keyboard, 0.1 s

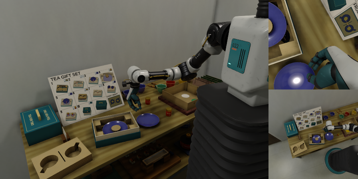R 7 599 980, 47 81 -35, -66 59 47, 15, tips 15 32 124, 23 62 125, 6 61 125, -10 40 65, -22 39 59. Base. Camera 673, -1 43 90, 100 3 0

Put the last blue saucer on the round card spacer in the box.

> f3
